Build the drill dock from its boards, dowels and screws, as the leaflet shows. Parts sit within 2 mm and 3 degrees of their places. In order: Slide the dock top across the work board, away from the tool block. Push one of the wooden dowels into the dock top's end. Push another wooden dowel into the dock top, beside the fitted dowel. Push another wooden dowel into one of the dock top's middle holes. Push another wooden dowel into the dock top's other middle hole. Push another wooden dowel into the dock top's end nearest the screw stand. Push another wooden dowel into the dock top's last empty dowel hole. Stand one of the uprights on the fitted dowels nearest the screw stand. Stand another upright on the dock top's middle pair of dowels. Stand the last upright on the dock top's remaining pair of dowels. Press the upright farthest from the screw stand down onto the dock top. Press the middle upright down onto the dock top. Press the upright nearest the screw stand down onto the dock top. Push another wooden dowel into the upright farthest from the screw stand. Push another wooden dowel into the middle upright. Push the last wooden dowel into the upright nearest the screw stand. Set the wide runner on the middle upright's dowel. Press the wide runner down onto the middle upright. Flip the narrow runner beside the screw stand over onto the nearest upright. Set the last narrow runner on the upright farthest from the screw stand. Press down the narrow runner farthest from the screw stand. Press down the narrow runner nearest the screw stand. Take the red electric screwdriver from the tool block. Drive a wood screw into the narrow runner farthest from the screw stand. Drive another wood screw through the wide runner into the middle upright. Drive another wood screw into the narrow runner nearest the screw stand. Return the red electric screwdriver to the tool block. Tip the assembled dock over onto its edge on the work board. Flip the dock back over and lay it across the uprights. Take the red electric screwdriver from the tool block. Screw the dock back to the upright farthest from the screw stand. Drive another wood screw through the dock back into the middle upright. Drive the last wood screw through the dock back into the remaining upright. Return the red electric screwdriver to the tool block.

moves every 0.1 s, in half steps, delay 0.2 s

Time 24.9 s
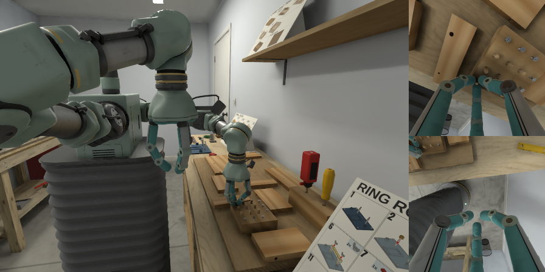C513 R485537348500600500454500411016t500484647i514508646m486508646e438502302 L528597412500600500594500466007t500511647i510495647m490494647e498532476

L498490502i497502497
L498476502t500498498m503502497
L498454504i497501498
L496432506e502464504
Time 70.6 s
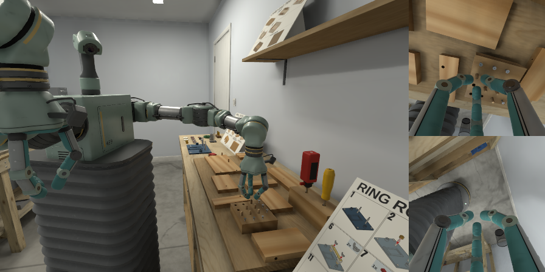C513 R435537326500600500428500431016t500484647i514508646m486508646e376502297 L543592414500600500582500443016t500516647i514492646m486492647e499527470

hold
hold
L498498506
hold
hold
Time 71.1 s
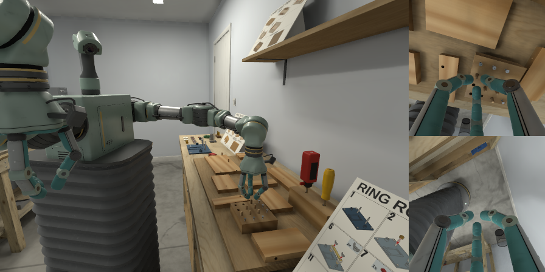C513 R435537326500600500428500431016t500484647i514508646m486508646e376502297 L543592414500600500582500443016t500516647i514492646m486492647e499527470

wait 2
L498508504
L498518504
L498524504
L498524502
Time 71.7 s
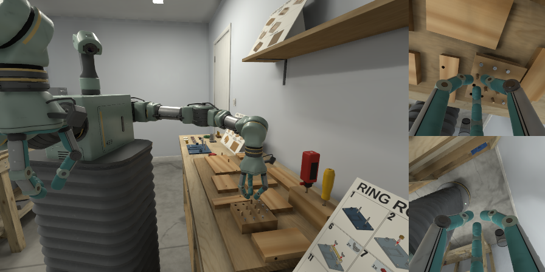C513 R435537326500600500428500431016t500484647i514508646m486508646e376502297 L543593414500600500582500443016t500516647i514492646m486492647e499527470

L498516502
hold
hold
hold
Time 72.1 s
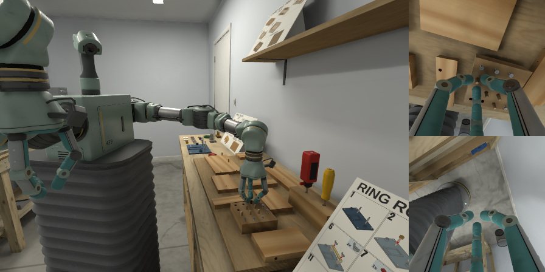C513 R435537326500600500428500431016t500484647i514508646m486508646e376502297 L543597414500600500582500443016t500516647i514492646m486492647e499529470

hold
Lt500494499i496503500m504503500
hold
Lt500494500i496503500m505503500
Lt500496500i495502500m505503500
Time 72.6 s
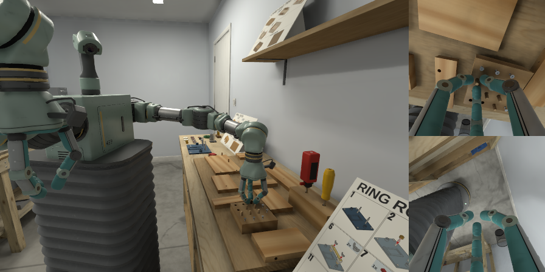C513 R435537326500600500428500431016t500484647i514508646m486508646e376502297 L543597414500600500582500443012t500513647i512493647m488493647e499530470

Lt500495500i495502500m505503500
Lt500498499i497501498m503502498
Li497502497m504502497
hold
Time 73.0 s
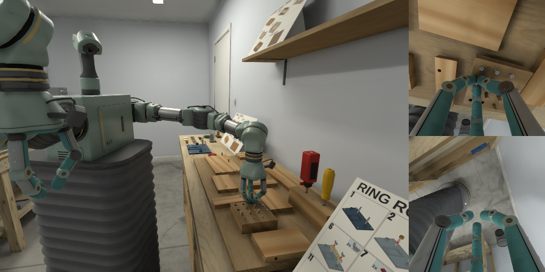C513 R435537326500600500428500431016t500484647i514508646m486508646e376502297 L543597414500600500582500443004t500509647i509495648m491495648e499530470

L498490504m503502498
L496474504i498501499
L496452504
L496430506
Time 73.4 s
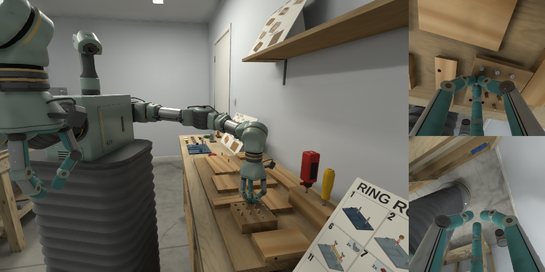C513 R435537326500600500428500431016t500484647i514508646m486508646e376502297 L543597414500600500582500443004t500510647i509495646m491495647e499530470

L492428527
L484444561
L473468596e516488611
L465486624
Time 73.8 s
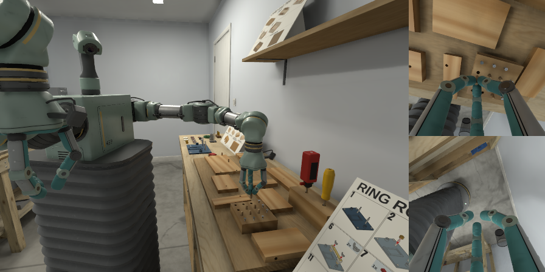C513 R435537326500600500428500431016t500484647i514508646m486508646e376502297 L543587416500600500582499443005t500510647i509495646m491495647e499524471

L462496638
L462502642
L462504642
L460504639
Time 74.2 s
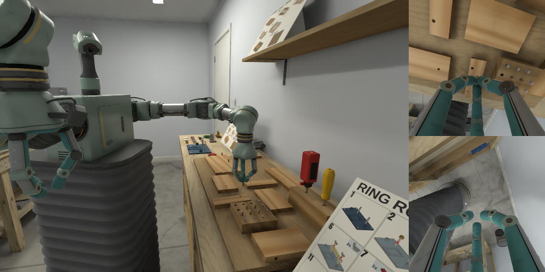C513 R435537326500600500428500431016t500484647i514508646m486508646e376502297 L538585435501600499582499443005t500510647i509495646m491495647e502522493

L460504639502500502500
L460504641
L462504642
L461504644
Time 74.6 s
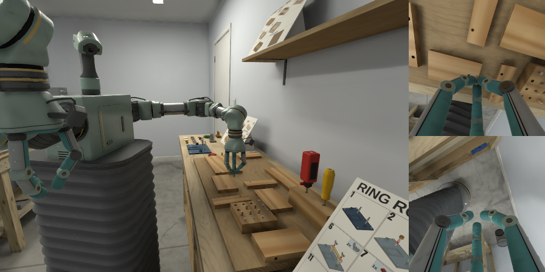C513 R435537326500600500428500431016t500484647i514508646m486508646e375502297 L533586457501600500582499443005t500510647i509495646m491495647e498522516

L462504642
L462504642
L462504640
L462504642
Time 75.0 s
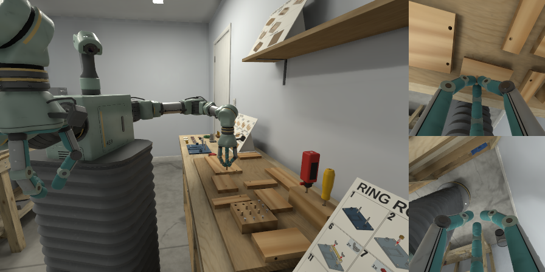C513 R435537326500600500428500431016t500484647i514508646m486508646e376502297 L527587480500600500582500443005t500510647i509495646m491495647e490522536

L460504641
L460504641
L462504640
L462504638
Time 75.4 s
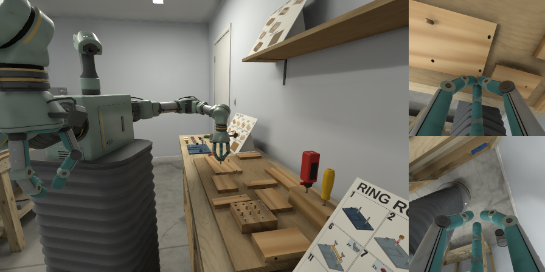C513 R435537326500600500428500431016t500484647i514508646m486508646e376502297 L522588502500600500582500443005t500510647i509495646m491495647e477522554

L467514622
L473532594
L482538561
L490528531
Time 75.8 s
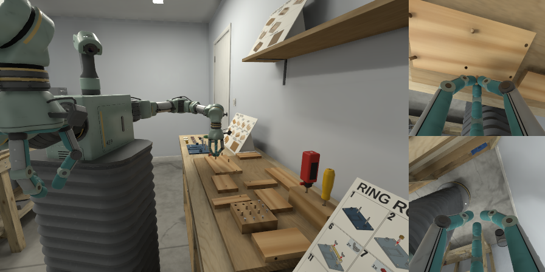C513 R435537326500600500428500431016t500484647i514508646m486508646e376502297 L517590524500600500582500443005t500510647i509495646m491495647e463523566

hold
hold
hold
hold
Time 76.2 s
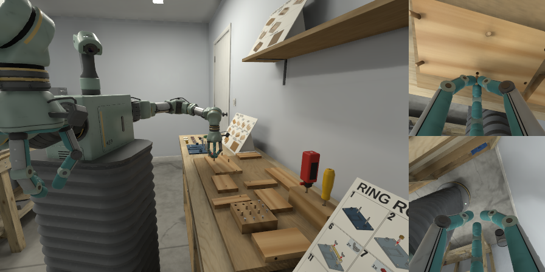C513 R435537326500600500428500431016t500484647i514508646m486508646e376502297 L515594529500600500582500443005t500510647i509495646m491495647e458524569

Lt500497498i498502499
hold
hold
L498498498
hold
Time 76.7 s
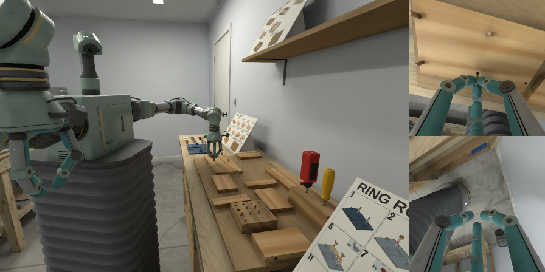C513 R435537326500600500428500431016t500484647i514508646m486508646e376502297 L515594530500600500582500443004t500510646i509495647m491495647e458524569

L498498498
hold
hold
L498508500
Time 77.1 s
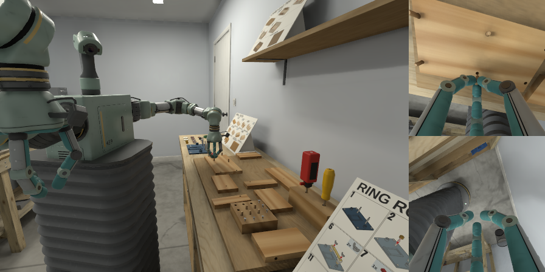C513 R435537326500600500428500431016t500484647i514508646m486508646e376502297 L515594529500600500582500443004t500509646i510495647m491495647e458524569

L498518500
L498526500
L500524500
L500518502
L498510502
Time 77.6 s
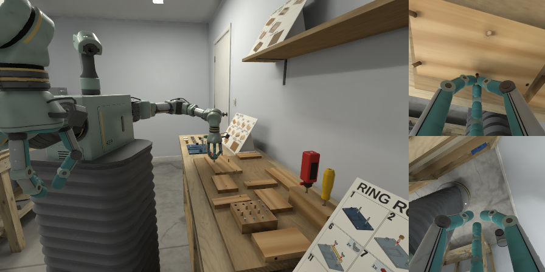C513 R435537326500600500428500431016t500484647i514508646m486508646e376502297 L515597529500600500582500443004t500509646i510495647m491495647e459525569

L496504506
L495502510
hold
hold
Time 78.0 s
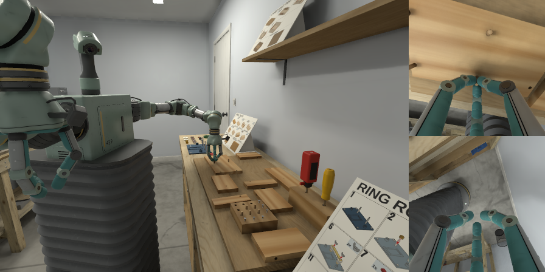C513 R435537326500600500428500431016t500484647i514508646m486508646e376502297 L515599529500600500582500443005t500510646i509496646m491495647e459526569

Lt500497499i498500499m504502498
hold
hold
hold
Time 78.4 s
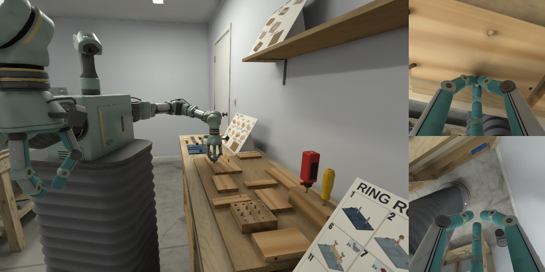C513 R435537326500600500428500431016t500484647i514508646m486508646e376502297 L515599530500600500582500443005t500510646i509496646m490495647e458526569

Lt500498499i499500500m503502498
Lt500499500m501501500
Lt500501500i501500500m499500500
Lt500502500i502499500m498499500
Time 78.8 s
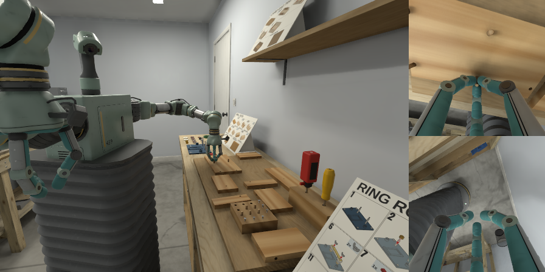C513 R435537326500600500428500431016t500484647i514508646m486508646e376502297 L515599530500600500582500443005t500510647i509495646m491495647e458526569

Lt500503500i503499500m497498500
Lt500504500i503498500m497498500
hold
hold
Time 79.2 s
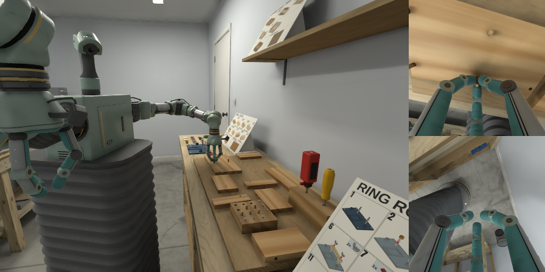C513 R435537326500600500428500431016t500484647i514508646m486508646e376502297 L515599530500600500582500443009t500512647i511494646m489494647e458526569

L496496500i501499500
L496480500
L498464498
L498462498
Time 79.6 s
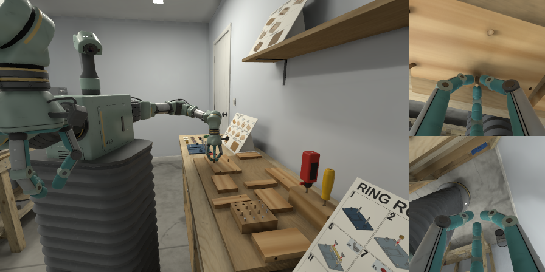C513 R435537326500600500428500431016t500484647i514508646m486508646e376502297 L515599530500600500582500443014t500515647i513493646m487493647e458526569

hold
hold
hold
hold
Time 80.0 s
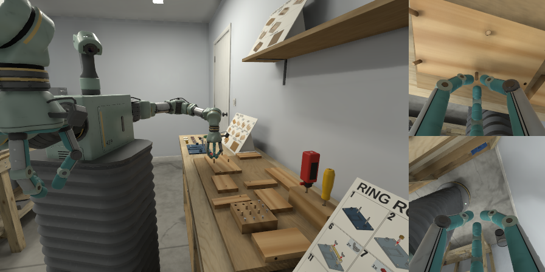C513 R435537326500600500428500431016t500484647i514508646m486508646e376502297 L515595530500600500582500443015t500515647i513493646m486493647e458525570

Lt500496500i497501500m504502499
Lt500495500i496502500m506503499
Lt500494500i496502500
Lt500494500i496503500m504502500
Lt500495500i496503500m504502500
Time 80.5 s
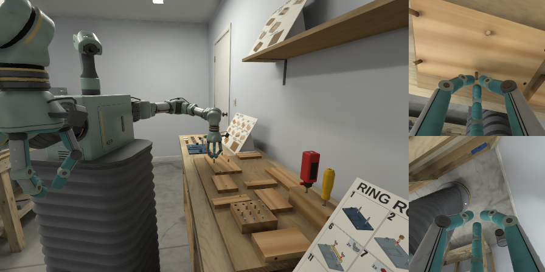C513 R435537326500600500428500431016t500484647i514508646m486508646e376502297 L515595530500600500582500443007t500511647i511494647m490494646e458525570

Lt500495500i496503500m504502500
Lt500498499m502502499
L500504500t500494497i494503497m506504497
L500512500
L500520500
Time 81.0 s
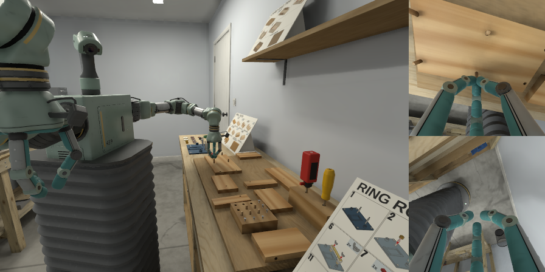C513 R435537326500600500428500431016t500484647i514508646m486508646e376502297 L515595530500600500582500443000t500507648i508496648m493495647e458525570

L498524500
L498526500
L498530500t500493497i493505496m507505496
L498528500498500500500
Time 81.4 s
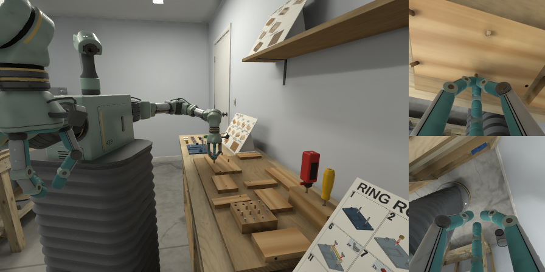C513 R435537326500600500428500431016t500484647i514508646m486508646e376502297 L515597530500600500582500443000t500505647i506496647m494496647e458526569

Lm507505496
hold
hold
hold
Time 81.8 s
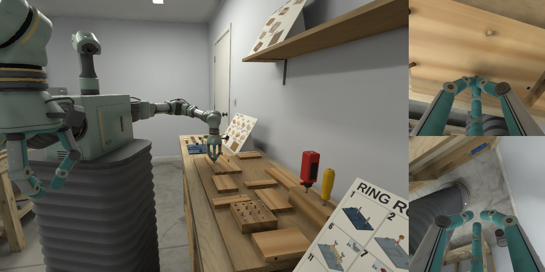C513 R435537326500600500428500431016t500484647i514508646m486508646e376502297 L515599530501600500582499443000t500504647i506496646m495496647e458526569

L498508500t500497498i496503498m504503497
L498496500500500500500t500499500i500501500m501500500
L498476500t500501500i501500500m499499500
L498458496t500503500i503499500m498499500
L502448470t500506500i504498500m497499500
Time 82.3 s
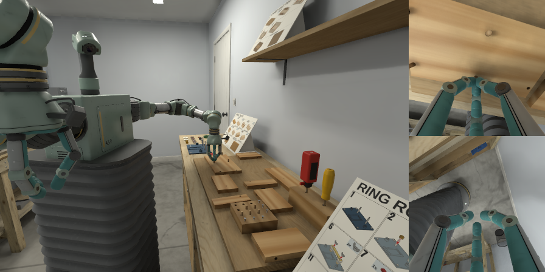C513 R435537326500600500428500431016t500484647i514508646m486508646e376502297 L515599530500600500582499443000t500505647i506495646m494495647e459526569

L506450440t500509499i507496500m494498499
L515466403t500508500i505498501
L521478377
L526488364i502500500
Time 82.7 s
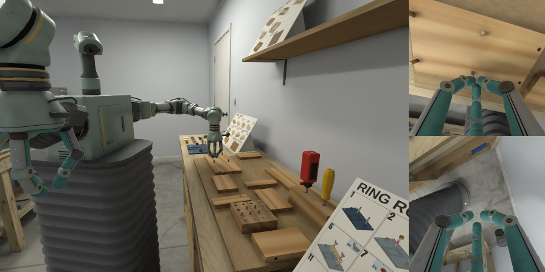C513 R435537326500600500428500431016t500484647i514508646m486508646e376502297 L516592526501600499582499443007t500511647i510493646m491494647e460525568

L524492357
L524492357e592496415
L522492359
L524490359
